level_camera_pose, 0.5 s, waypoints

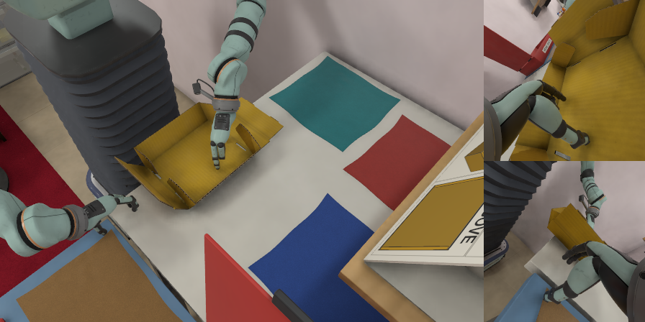R -281 754 388, 13 98 14, 70 -19 68, 66, tips 12 0 105, 18 78 106, 3 78 105. L -63 762 566, 0 100 -8, 10 8 99, 50, tips 16 7 103, 14 -75 106, 5 -37 63. Base. Camera 780, -1 81 58, 100 1 0
R430689347513598514570481568066t500500500i500500500m500500500 L484691392500600492510508599050t500500500i500500500m500500500 B500500500

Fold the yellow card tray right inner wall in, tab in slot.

R429688347513598514570481568066 L486683389504596473489527596059t497503501i499486497
